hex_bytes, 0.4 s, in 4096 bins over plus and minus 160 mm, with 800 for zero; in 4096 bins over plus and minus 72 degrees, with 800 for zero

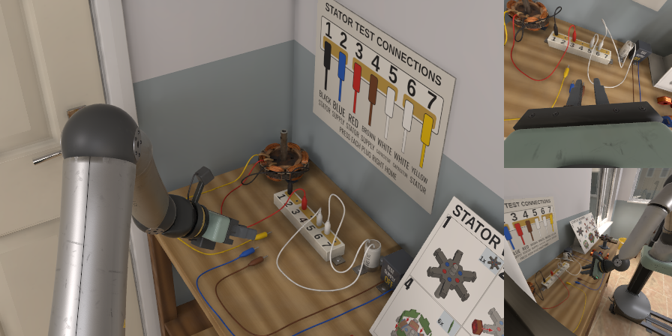R -28 942 1034, 70 59 41, 65 -30 -70, 21. Camera 1859, -1 60 80, 100 2 0

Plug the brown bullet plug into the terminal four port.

64D78D82E8498259CCCE7
